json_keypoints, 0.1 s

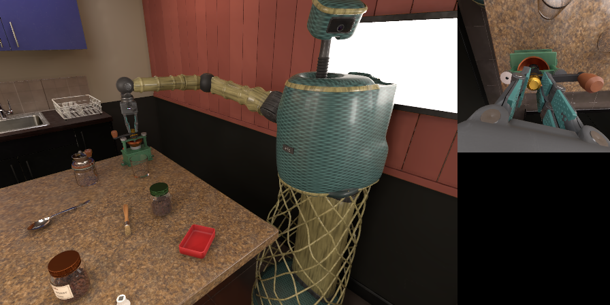R 662 -743 199, 0 0 -100, 98 -18 0, 24. Base. Camera 916 629 637, -49 -76 -41, -84 54 0
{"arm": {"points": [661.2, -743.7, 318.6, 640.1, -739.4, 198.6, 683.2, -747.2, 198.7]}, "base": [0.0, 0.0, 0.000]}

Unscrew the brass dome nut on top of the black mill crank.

{"arm": {"points": [660.4, -744.0, 319.7, 650.7, -746.2, 199.6, 670.6, -740.7, 199.7]}, "base": [0.0, 0.0, -0.001]}
